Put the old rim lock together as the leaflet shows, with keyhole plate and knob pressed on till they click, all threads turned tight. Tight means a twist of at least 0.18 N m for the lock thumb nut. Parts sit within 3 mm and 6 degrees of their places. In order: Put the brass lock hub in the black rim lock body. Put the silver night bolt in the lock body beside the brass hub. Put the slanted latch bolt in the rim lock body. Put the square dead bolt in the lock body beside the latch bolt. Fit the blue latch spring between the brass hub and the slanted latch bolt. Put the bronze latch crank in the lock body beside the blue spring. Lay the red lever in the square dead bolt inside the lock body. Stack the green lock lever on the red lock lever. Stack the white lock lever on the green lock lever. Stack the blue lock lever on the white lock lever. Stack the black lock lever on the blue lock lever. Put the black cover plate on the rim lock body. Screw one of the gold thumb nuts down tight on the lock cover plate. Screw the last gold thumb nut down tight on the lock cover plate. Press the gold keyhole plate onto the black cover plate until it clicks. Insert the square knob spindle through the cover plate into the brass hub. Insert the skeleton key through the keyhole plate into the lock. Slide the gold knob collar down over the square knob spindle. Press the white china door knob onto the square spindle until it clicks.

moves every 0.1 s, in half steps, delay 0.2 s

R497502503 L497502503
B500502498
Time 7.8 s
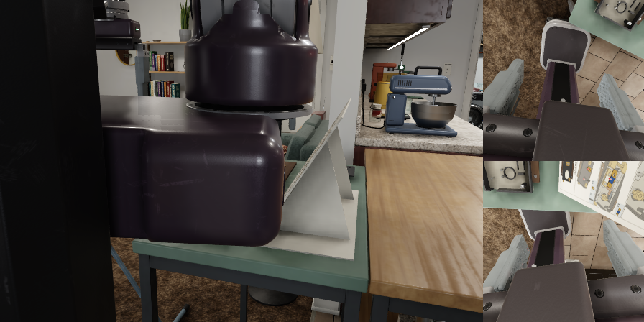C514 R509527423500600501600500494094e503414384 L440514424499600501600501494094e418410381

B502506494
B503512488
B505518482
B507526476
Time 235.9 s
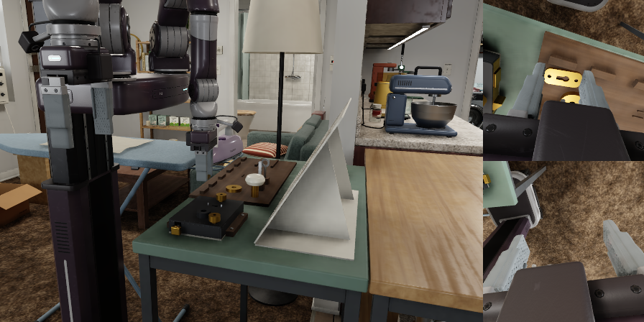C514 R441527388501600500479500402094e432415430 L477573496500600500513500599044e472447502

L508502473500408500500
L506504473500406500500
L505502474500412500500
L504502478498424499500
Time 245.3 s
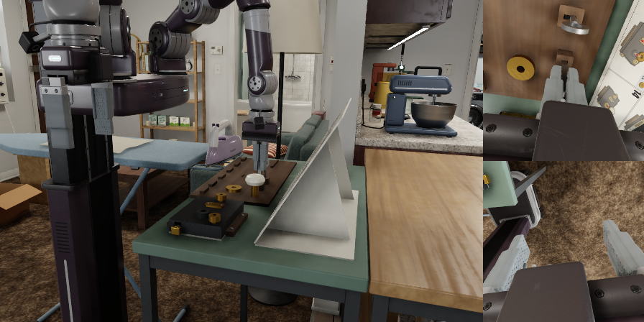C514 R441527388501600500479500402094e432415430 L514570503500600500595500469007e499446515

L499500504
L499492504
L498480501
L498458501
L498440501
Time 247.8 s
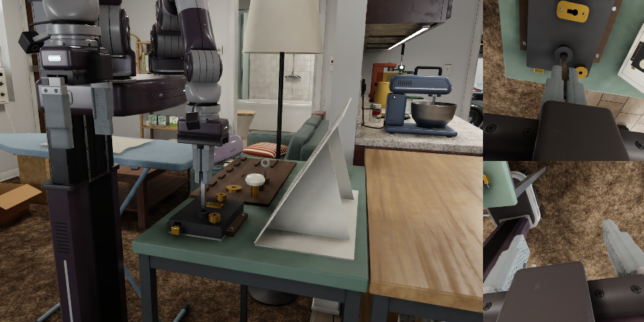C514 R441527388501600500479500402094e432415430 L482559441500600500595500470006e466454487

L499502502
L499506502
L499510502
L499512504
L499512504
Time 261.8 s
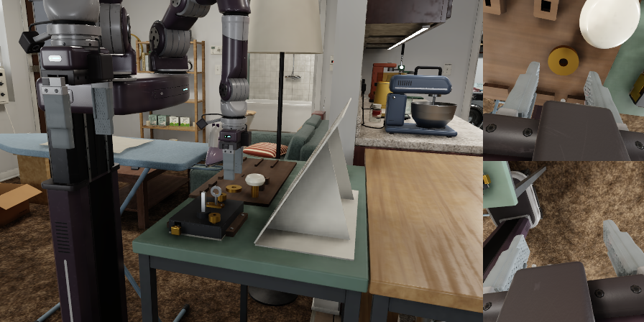C514 R441527388501600500479500402094e431415430 L496574501500600500470500405057e490449506

hold
L499506502
L499512502
L499522502
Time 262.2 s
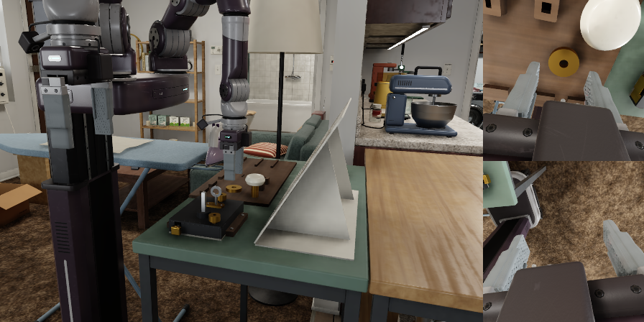C514 R441527388501600500479500402094e431415430 L496574501500600500470500405057e490449507

Re500498500 L499530502e498524501
Re501498498 L499536502e497530503
Re501498498 L499534502e498528501
L499524502e500516500
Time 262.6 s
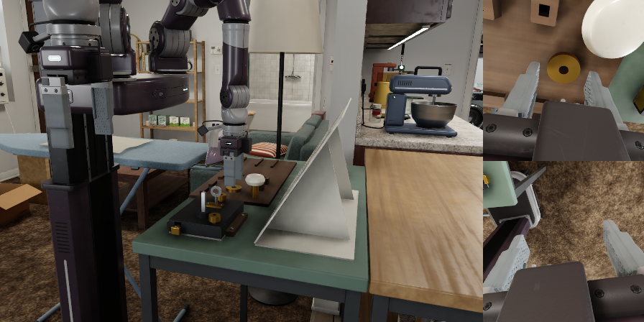C514 R441527388501600500479500402094e432415430 L496579501500600500470500405057e490453507

Re499498502 L499514502e498508501
L499508502
hold
hold
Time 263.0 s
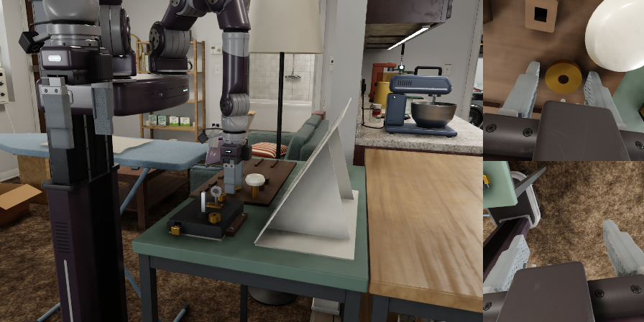C514 R441527388501600500479500402094e432415430 L496584501500600500470500405057e490458507

hold
L499502502500500500460
L499502502500500500460
L499500502500500500460
L498500501500500500490
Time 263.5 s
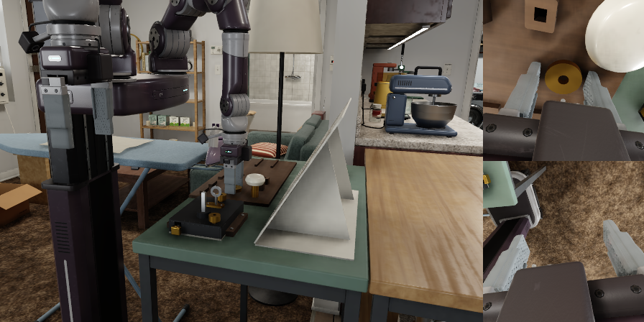C514 R441527388501600500479500402094e432415429 L496584501500600500470500405042e490458507

L498496501500500500490
L499490502500500500490
Re498498501 L499472498e499466498
Re499498504 L496450491e490444497
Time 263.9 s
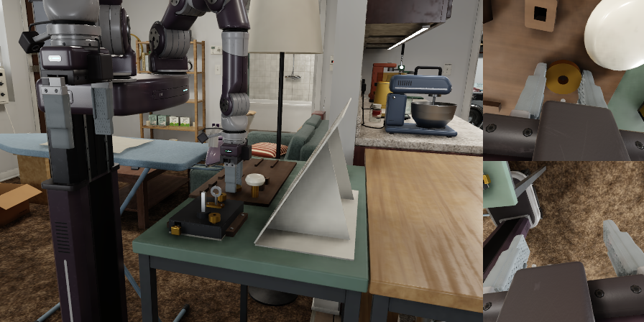C514 R441527388501600500479500402094e432415429 L496583500500600500470500405041e489458507

L491432473e471430500
L483422449e452428499
Re498502506 L477426421e446438486
L472442396
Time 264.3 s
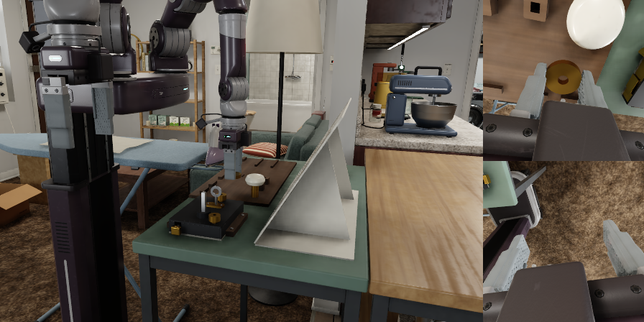C514 R441527388501600500479500402094e432415429 L496571496500600500470500405041e487448507

L468464380
L466484374
L466498374
L466502374
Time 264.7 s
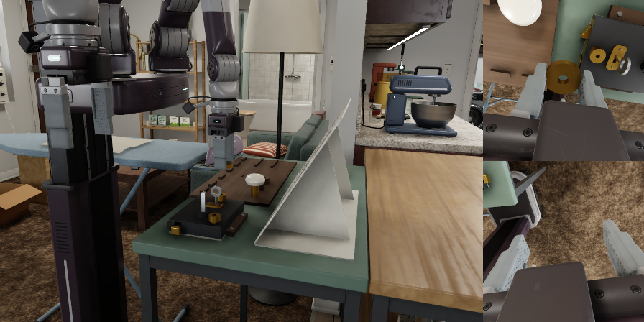C514 R441527388501600500479500402094e431415430 L490560474501600501470501405041e475441501

L468508387
L473514405
L480516432
L487514459
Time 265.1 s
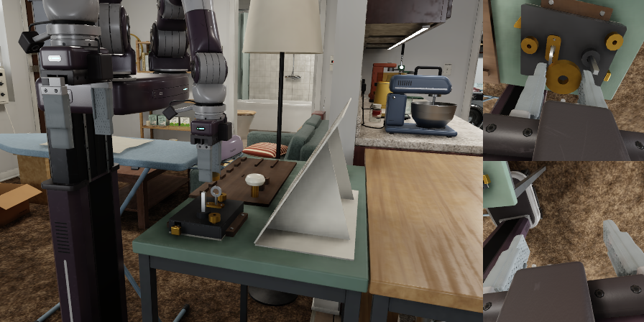C514 R441527388501600500479500402094e432415430 L484561449501600502470502405041e468450491

L493510479
L497506495498500499500
hold
hold
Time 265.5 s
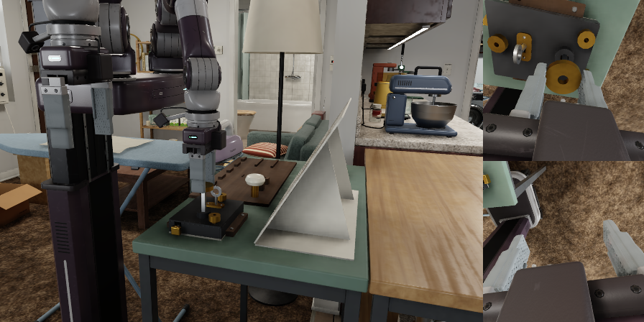C514 R441527388501600500479500402094e431415430 L482563440501600500470501405041e466457487

hold
L500502500
L500506500
L499510502
L499512502
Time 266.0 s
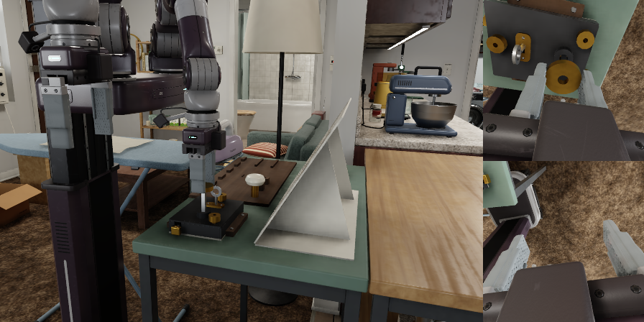C514 R441527388501600500479500402094e431415430 L482563440501600500470500405041e465457487

L499512502
L499512502
L499510504
L499510504
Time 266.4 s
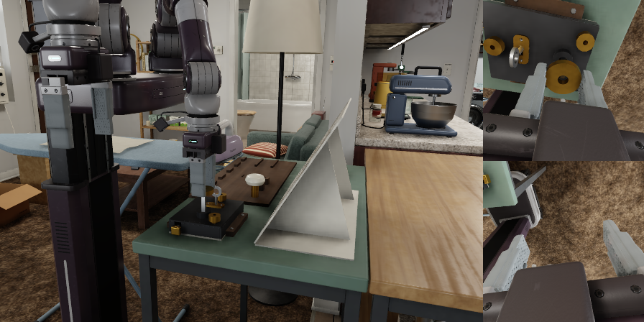C514 R441527388501600500479500402094e431415430 L482565440501600500470501405041e466459486

L499512502
L499512502
L499512502
L499512502
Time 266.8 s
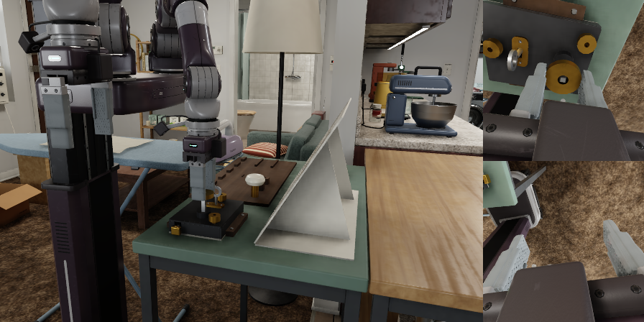C514 R441527388501600500479500402094e431415430 L482567440501600500470500405041e466461486

L499512502
L499510502
L499512502
L499512502
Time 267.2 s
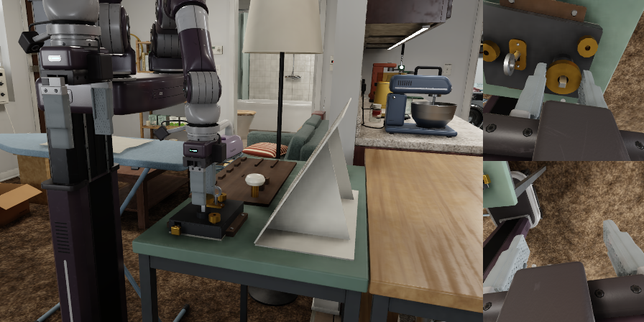C514 R441527388501600500479500402094e431415430 L482570440501600500470500405041e466463485

L499512504
L499510504
L498512501
L498512501
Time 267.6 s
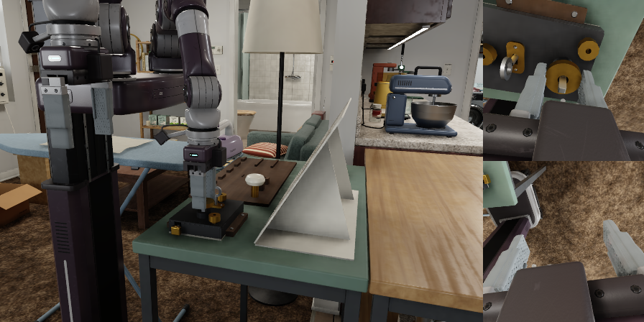C514 R441527388501600500479500402094e431415430 L482572440501600500470500405041e466464485

L499512502
L499512502
L499508502
L499504502
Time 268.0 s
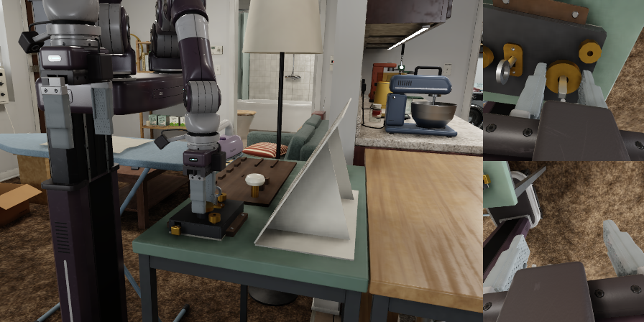C514 R441527388501600500479500402094e431415430 L482574440501600500470501405041e466466485

hold
hold
L499502502500500500526
hold
hold
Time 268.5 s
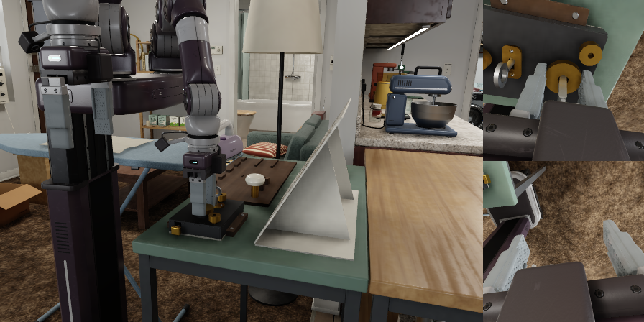C514 R441527388501600500479500402094e431415430 L482575440501600500470500405041e466467485

hold
L499496502
L499488502
L499470504
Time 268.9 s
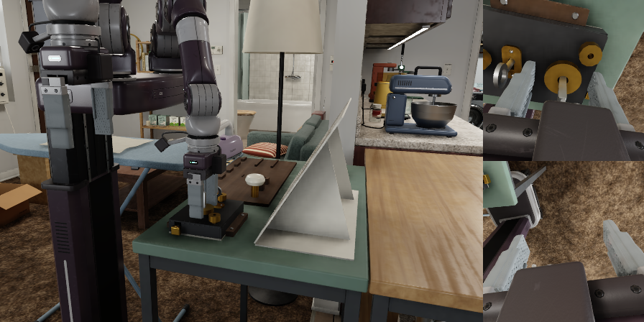C514 R441527388501600500479500402094e431415430 L482575440501600500470500405067e466467485

L501450504
L506440514
L515444529
L529458552
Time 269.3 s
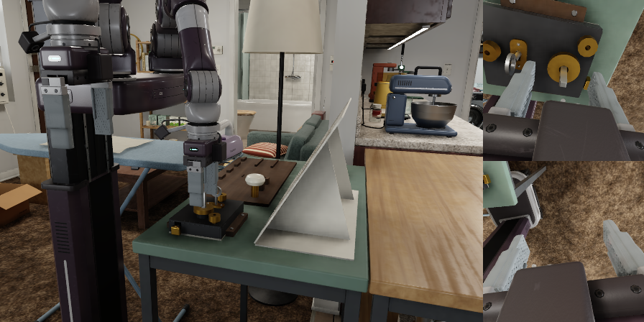C514 R441527388501600500479500402094e432415430 L482567441501600500470500405067e466462486

L544478577
L558492596
L564500610
L567504615
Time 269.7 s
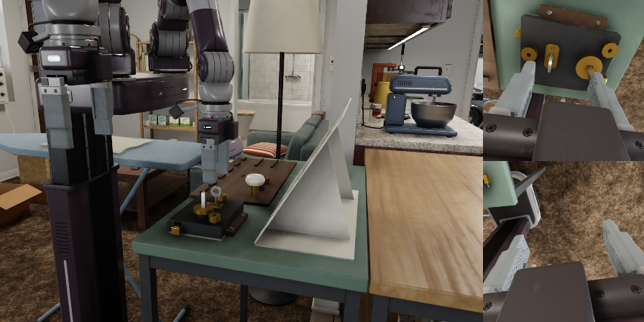C514 R441527388501600500479500402094e432415430 L489560453501600500470500405067e470450492

L567510615
L561516607
L551522590
L537522567
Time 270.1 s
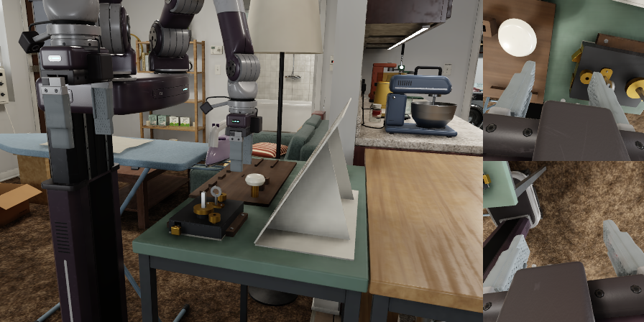C514 R441527388501600500479500402094e431415430 L503560476500600499470499405067e481444503

L523518542
L510512522
L504506509
L499502504500498500500
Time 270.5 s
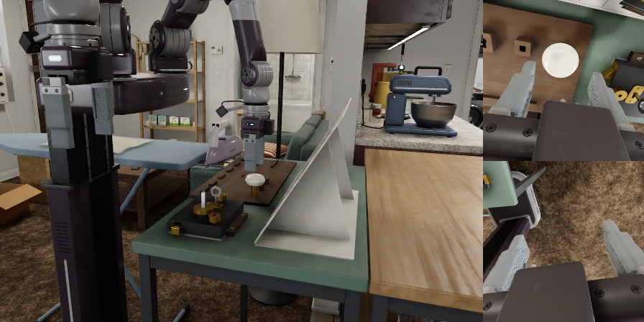C514 R441527388501600500479500402094e431415430 L510564488500600500470500405067e489444509

hold
L499502504500500500500
hold
L499504502
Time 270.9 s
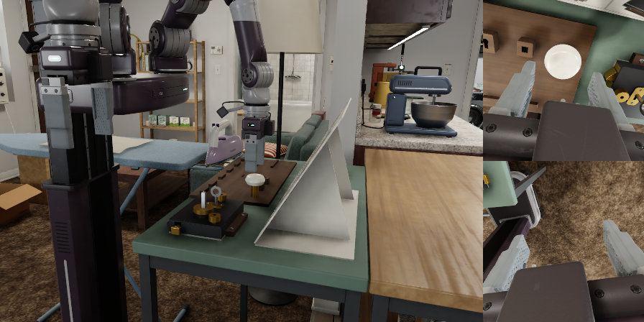C514 R441527388501600500479500402094e431415430 L510564489500600500471500404067e489445510

L501508502
L501516502
L501530502
L499538502
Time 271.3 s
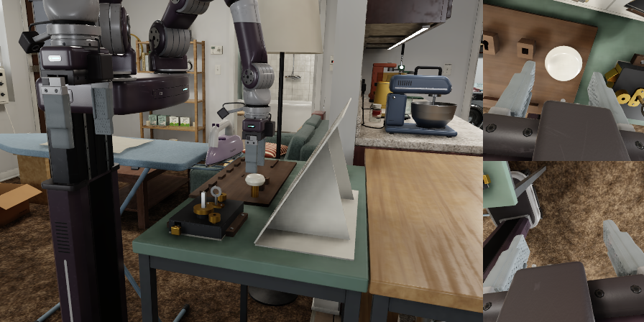C514 R441527388501600500479500402094e431415430 L511565489500600500470500405067e490445509

L499540504
L499534502
L499524502
L498512501
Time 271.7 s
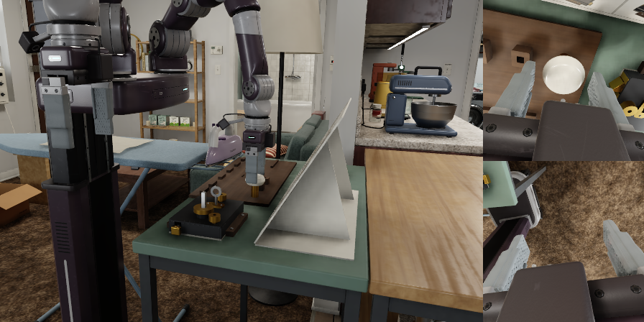C514 R441527388501600500479500402094e431415430 L511573489500600500470500405067e492451508

L497504503
hold
hold
hold
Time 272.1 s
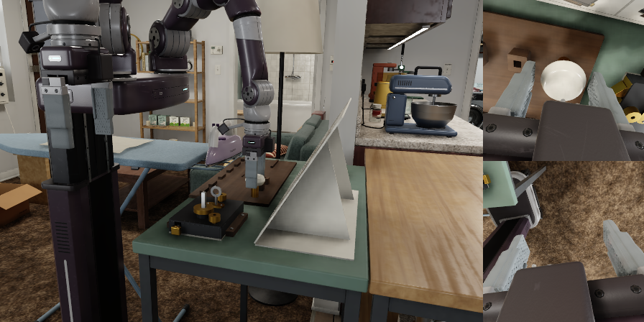C514 R441527388501600500479500402094e431415430 L511575489500600500470500405067e492454507

L499502502500500500460
L499502502500500500460
L499502502500500500460
L499502502500500500490
L499498502498500499490
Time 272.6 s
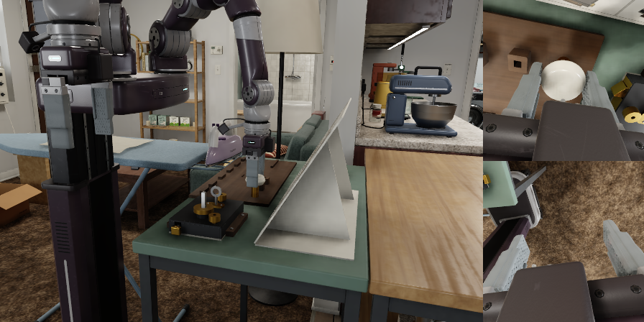C514 R441527388501600500479500402094e431415430 L511575489500600500470500405051e492454507

L499490502498500499490
L497472503
L498452501
L496432499
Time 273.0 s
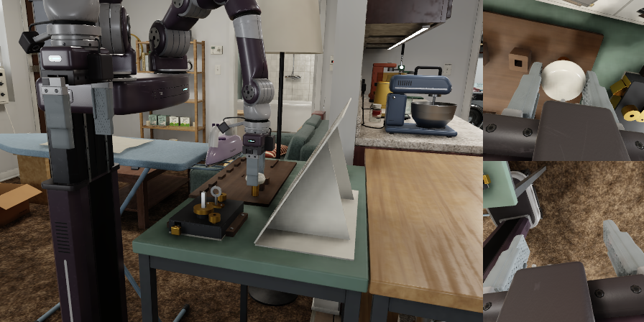C514 R441527388501600500479500402094e431415430 L511573489500600500470500405051e492453507

L495422494
L487426482
L475440464
L461460441
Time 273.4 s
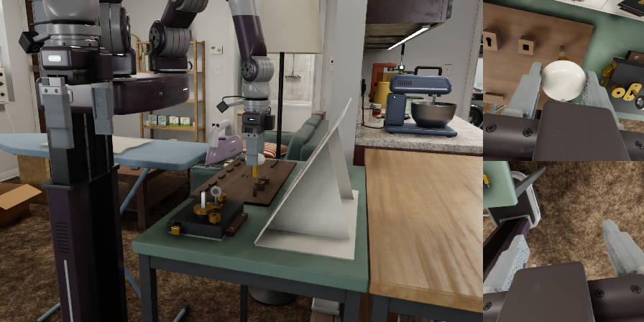C514 R441527388501600500479500402094e431415430 L510559488501600499470500404051e488442511

L448480419
L440494404
L434498396
L432500395
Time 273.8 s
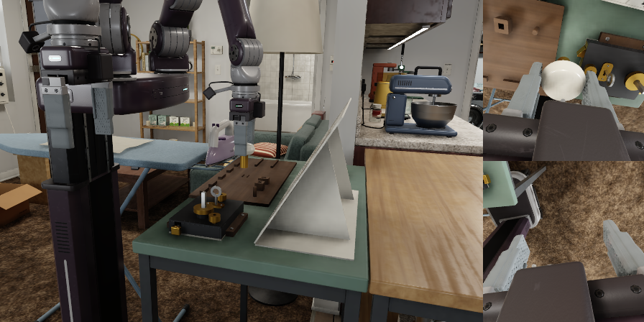C514 R441527388501600500479500402094e431415430 L502551474501600500470501404051e480437507

L432502397
L439508408
L449512423
L464514444
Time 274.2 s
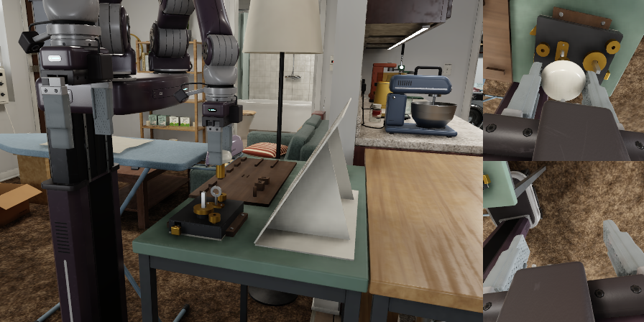C514 R441527388501600500479500402094e432415430 L489551452501600501471501404051e470443496

L478512467
L488508484
L495504496500500500500
hold
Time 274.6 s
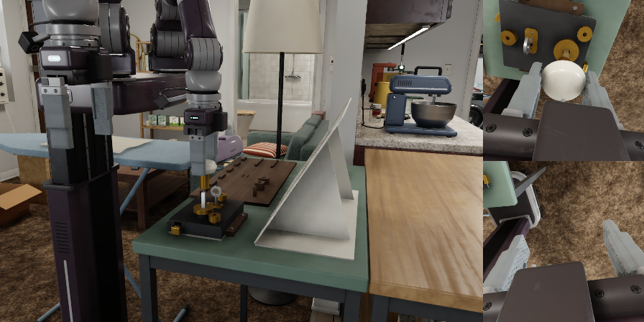C514 R441527388501600500479500402094e432415430 L482554441500600500471500404051e465450490

hold
hold
L499504502
L499508502
L499510502
